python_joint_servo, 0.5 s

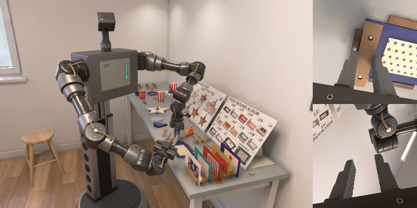R joints 50 13 -74 49 -24 75 52, 538 32 169, -22 91 34, -92 -31 25, 32. L joints 84 32 -116 114 -65 -16 49, 420 226 44, 0 0 -100, 86 -52 0, 23. Torso joints 792. Base. Camera 1176 -818 731, -63 70 -34, 74 67 1
right.servo_j([0.878, 0.222, -1.286, 0.862, -0.426, 1.309, 0.911])
right.gripper.move(0.032)
left.servo_j([1.472, 0.554, -2.029, 1.998, -1.133, -0.281, 0.857])
left.gripper.move(0.023)
torso.move(0.792)
base.move(0.000, 0.000, 0.000)

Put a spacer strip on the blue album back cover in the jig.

right.servo_j([0.877, 0.222, -1.286, 0.861, -0.426, 1.309, 0.911])
left.servo_j([1.448, 0.550, -2.033, 1.975, -1.118, -0.297, 0.837])
left.gripper.move(0.000)
